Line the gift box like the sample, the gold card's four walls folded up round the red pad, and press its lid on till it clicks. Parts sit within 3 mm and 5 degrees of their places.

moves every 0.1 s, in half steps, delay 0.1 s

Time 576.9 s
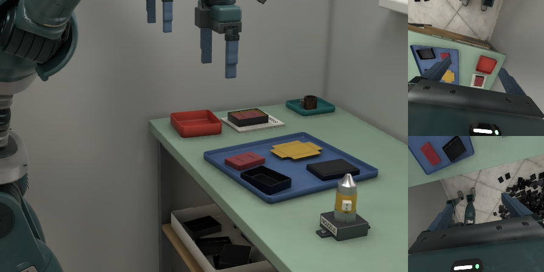C520 R506586577500600500538500408110e465513517 L472583664500600500462500593110e408497689

hold
B502499496
B509495484
B517489468
B525484454
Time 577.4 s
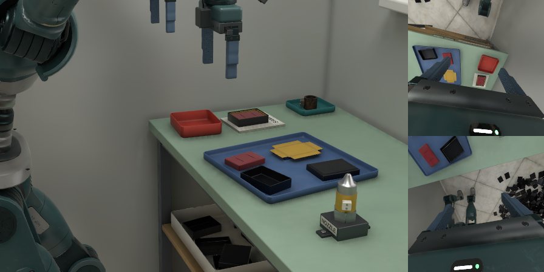C520 R509586569500600500532500405110e464513513 L481583658500600499468501595110e416497688

B531481443
B536478434
B538476430
B537475430
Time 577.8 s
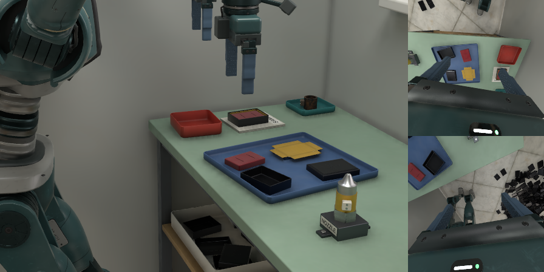C520 R517586545500600500515500401110e463513496 L505583638500600499485500599110e448497677

B535477434
B531480441
B526484451
B518488465
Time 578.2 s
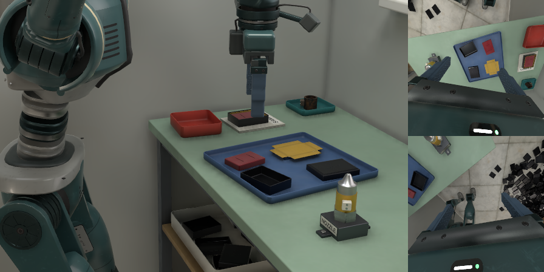C520 R520586518500600500497500400110e458513481 L525583611499600500503500600110e477497661

B510494481
hold
hold
hold
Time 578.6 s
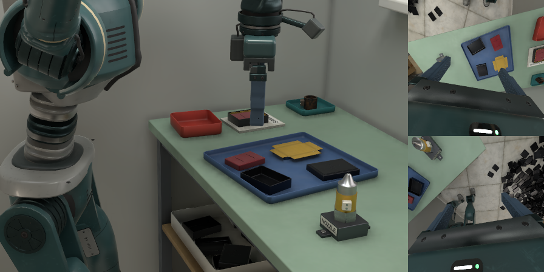C520 R520586514500600500494500400110e457513478 L528583607500600500507500600110e481497657

hold
hold
hold
hold
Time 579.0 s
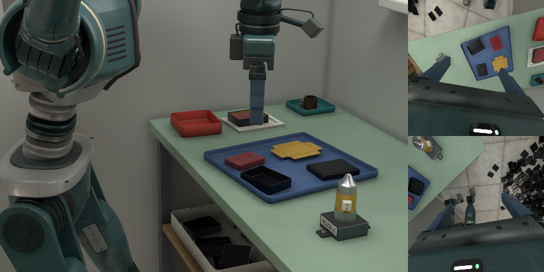C520 R520586514500600500494500400110e457513478 L528583607500600500507500600110e481497658

L510516515500508500474e517514521
L524534531498518501500e535534545
L539556552498530501500e556562575
L551572568498538501500e567590596
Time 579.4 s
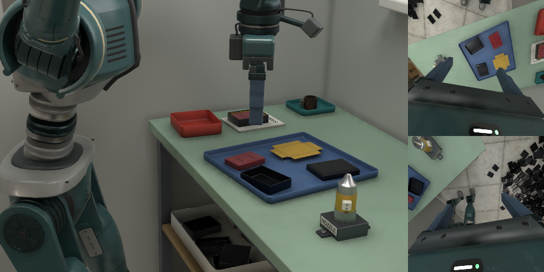C520 R520586513500600500494500400110e457513478 L533590613499600499520501598092e489505667

L557582577496542502500e564612600
L558584578496544500500e549622592
L558584578497544499500e534622579
L558584578498544501500e524610557
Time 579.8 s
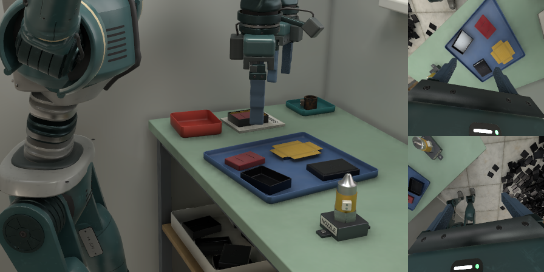C520 R520586514500600500494500400110e457513478 L546608630498600496550504586084e500530687

L556588577498542501500
L553590572498540501500
L549596563498538501500e515572508
L543604557500534500500e518576500
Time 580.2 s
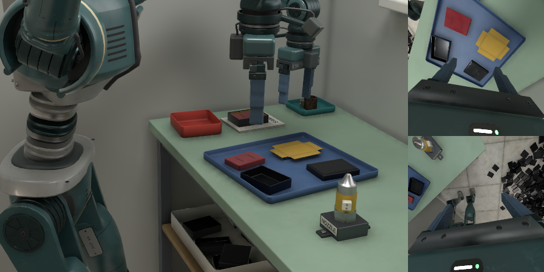C520 R520586513500600500494500400110e457513478 L558631648495600496576507565084e503548692

L540608554500530500500e518568491
L538602550498530501500
L530580539498524501500
L520554523500516500500
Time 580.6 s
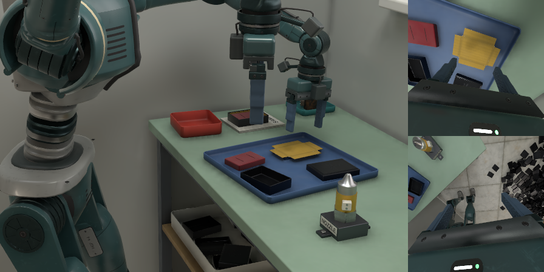C520 R520586514500600500494500400110e457513478 L565649657493600496586509551084e507563689

L512526510
hold
hold
hold
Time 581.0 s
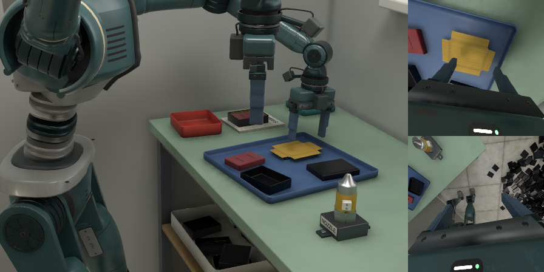C520 R520586514500600500494500400110e457513478 L566653658493600496587508548084e508565688

L497520504
L496538506499498498500
L496544506
L499536503500498500493
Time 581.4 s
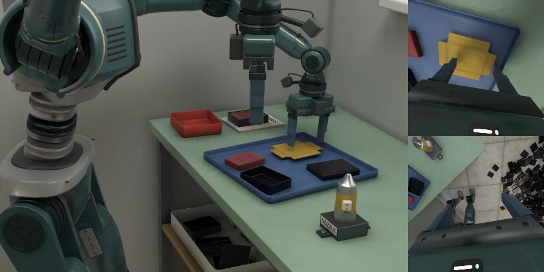C520 R520586514500600500494500400110e457513478 L566659660494600496587508549084e508569688

L496528497502500499500
L496522495502500495490
L495522498508500485500e495488509
L492518497515500475495e489476519
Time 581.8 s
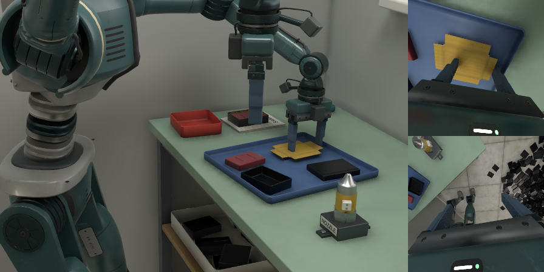C520 R520586514500600500494500400110e457513478 L565660660498600498587502549076e507568688

L491516495515500475500e489488519
L491518495513500480492e493502512
L490522494507500488500e492508511
L493522495504500489489e495506507
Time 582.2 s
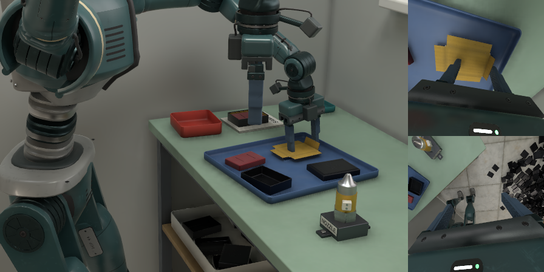C520 R520586513500600500494500400110e457513478 L564659659512599507586486549066e505565692

L488522493505500491500e497504504
L491522495505500493492
L491526495500500500500
L494528496495500507496
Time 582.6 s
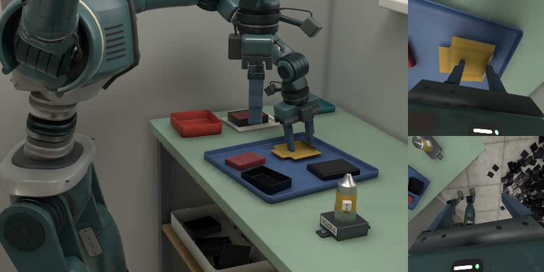C520 R520586513500600500494500400110e457513478 L562659658515599508586483548049e504565693

L493530495492500515500
L494530496494500514507
L496524497503500496500
L498518501511500481524
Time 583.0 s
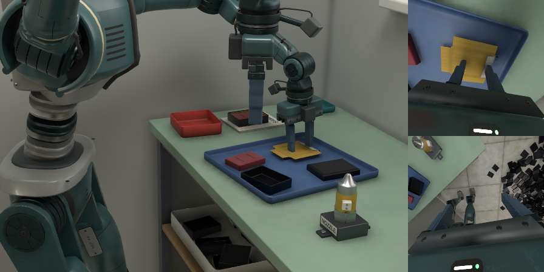C520 R520586513500600500494500400110e457513478 L563659658512599506587487548055e505566692

L501518502
L503514505502500499500
L499494503495500509500
L491470500493500512516
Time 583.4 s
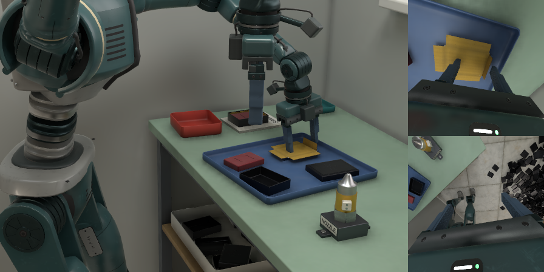C520 R520586513500600500494500400110e457513478 L563658658511599506587487548069e504565693

L464466482495500509500
L440482465
L454496474
hold
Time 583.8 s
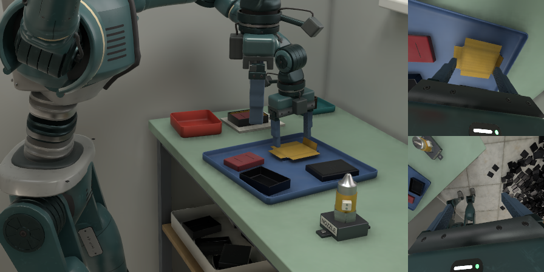C520 R520586513500600500494500400110e457513478 L554653653507600504587492548085e502562696

hold
hold
L496518495498498501500
L493536495
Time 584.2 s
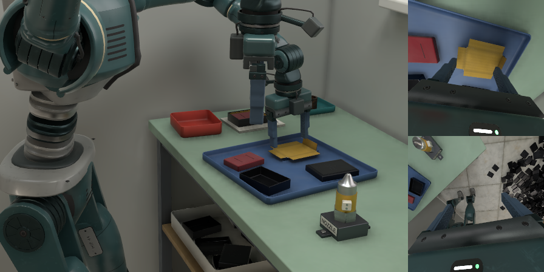C520 R520586514500600500494500400110e457513478 L554655653507600504587492549085e502563696

L496540495
L499536498501500502493
L503530501499500503500
L504524503497500504494
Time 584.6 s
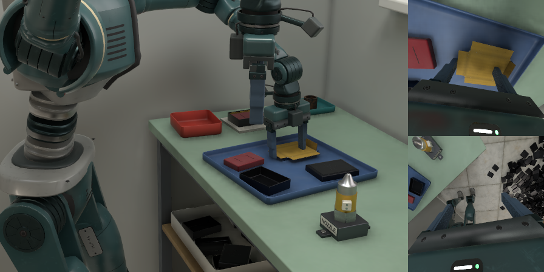C520 R520586513500600500494500400110e457513478 L554661653507600504586492550080e503567694

L504522505490500516500
L503518505485500529493
L501516506484500530500
L501518506487500524491
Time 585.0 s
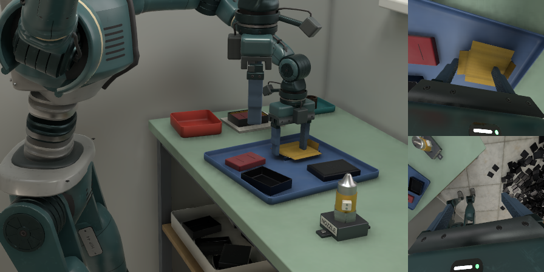C520 R520586513500600500494500400110e457513478 L555659653494600496586507550074e504569693

L501522506491502518500
L500522504494502514489
L504524507495500512500
L501524506496500511492
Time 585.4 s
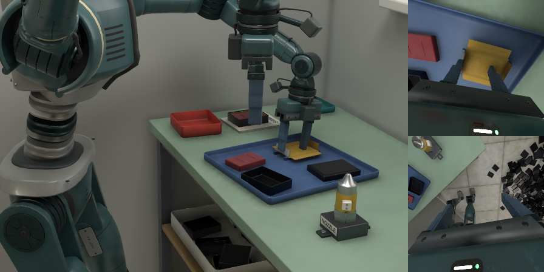C520 R520586513500600500494500400110e457513478 L557659654487599491586516549052e505570691

L501526506499500503500
L498528505505500496496
L500530504506500490500e497498504
L497530504505500491507e499498503
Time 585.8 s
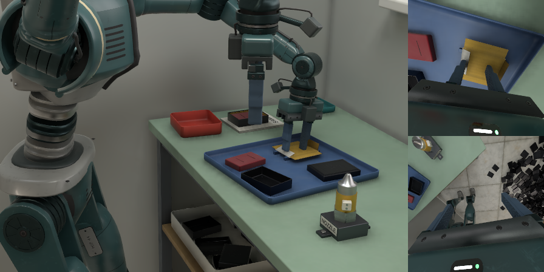C520 R520586513500600500494500400110e457513478 L558659654492600495586509550045e505569691

L495526504498500505500
L495520504491502522519
L489518501490502520500
L481514498497500508500
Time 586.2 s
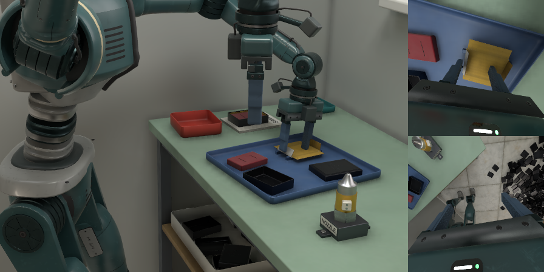C520 R520586513500600500494500400110e457513478 L557659653487599492586515549068e506570690

L485494501503500496500
L492470502505504493489
L504464498503526492500
L505476496501550497500e507484492
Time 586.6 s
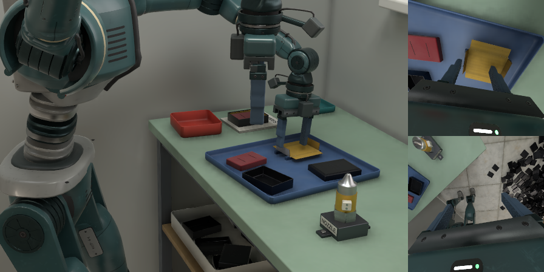C520 R520586514500600500494500400110e457514478 L556654653492600496590509542058e504566694

L509492496501572502500
L513500494499588503500
L512504492499594503500
L514502493501594502500e514502478
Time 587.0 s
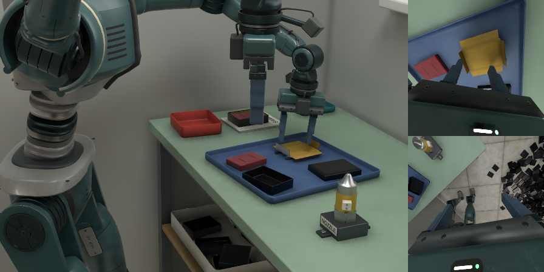C520 R520586514500600500494500400110e457513478 L558653652490600501598510482058e507567690

L513502494503594501500e515498477
L514502493501594502500e511500481
L514502493501586502500e508504485
L511502495501572502500e507502488
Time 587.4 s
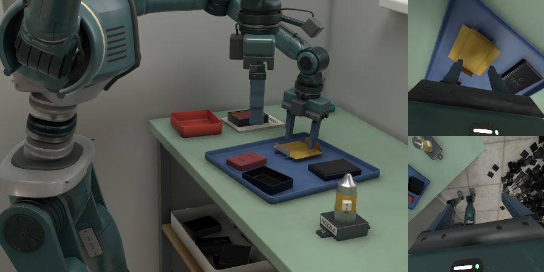C520 R520586514500600500494500400110e457513478 L561654651492599508565511425058e509567685

L505500497500542500500
L502500499500514500500
hold
hold
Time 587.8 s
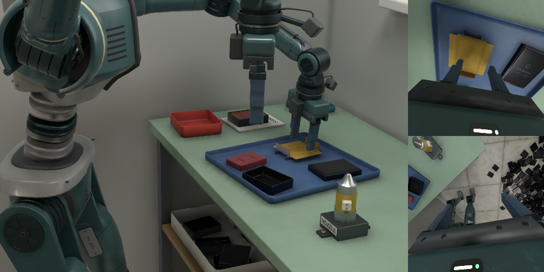C520 R520586514500600500494500400110e457513478 L562654650494599509549511414058e510567685

L505520502501500497500
L511536504
L506540504
L503534501500500500493
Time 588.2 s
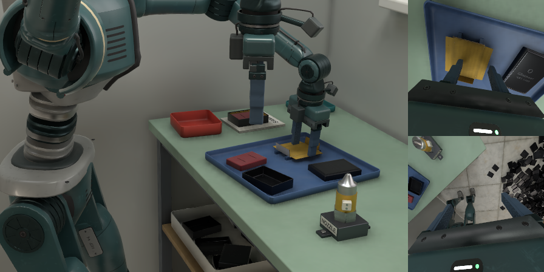C520 R520586514500600500494500400110e457513478 L563659651495599510549511414058e510570683

L499528503
L497526504494500496494
L495524504477502489500
L494520505462502481493
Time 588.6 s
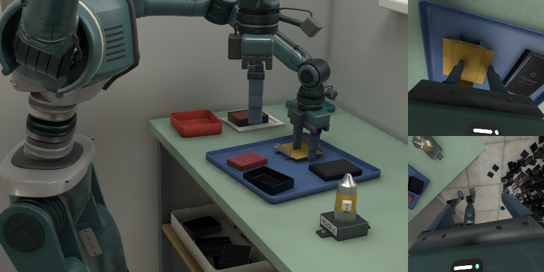C520 R520586513500600500494500400110e457513478 L564660651499600504549504413052e509571686

L493518508464500480500
L491522509471500485493
L491524509480500490500e470510535
L491524509485500492494e480508523
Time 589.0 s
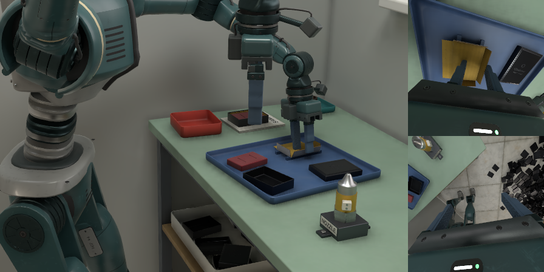C520 R520586513500600500494500400110e457513478 L563659652511598482548479415042e500572698

L489526510489500496500
L492526506493500499509
L495528503503500505500
L495530503514500511513
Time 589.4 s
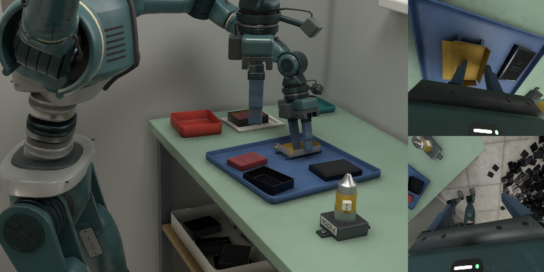C520 R520586513500600500494500400110e457513478 L563658652513597479547475416044e499572699

L496528500516500510500
L495522503513500509500
L494496505512500510500
L488470512512500510508
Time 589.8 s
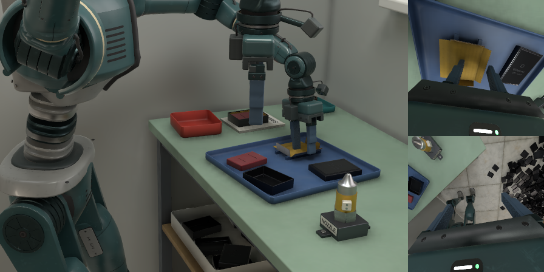C520 R520586514500600500494500400110e457514478 L563659652506599490549489414053e503570694

L476466538504500503500
L464482562496500497500
L470496548
L491500518497500499500
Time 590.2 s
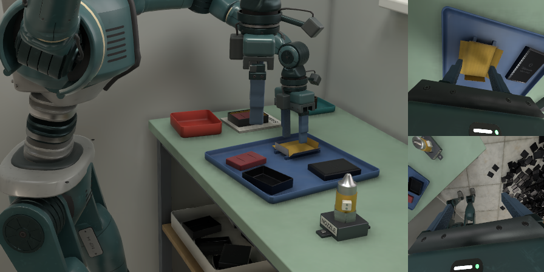C520 R520586514500600500494500400110e457513478 L557654661506599491549489413060e496568703

hold
hold
L499516503e505500496
L498534505
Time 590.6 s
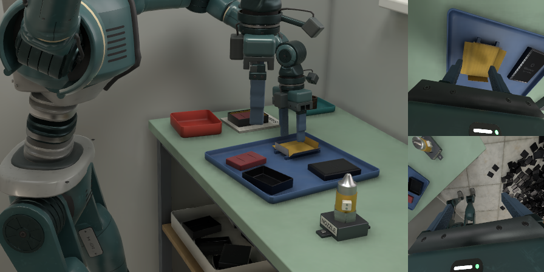C520 R520586514500600500494500400110e457513478 L557655662506599490549489413060e496568702

L497538504
L498534501500500500493
L501526497
L503524496506498504490
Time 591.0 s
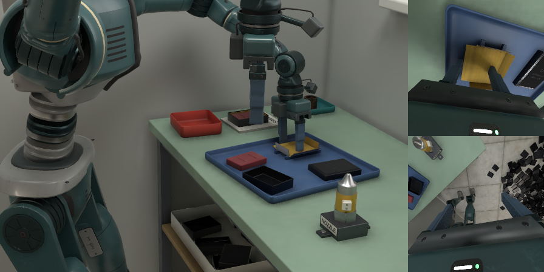C520 R520586513500600500494500400110e457513478 L557661662506599490549488414060e497570701

L502522495522498514500
L499516498536500525487
L499516498538500524500
L497518499531500518495
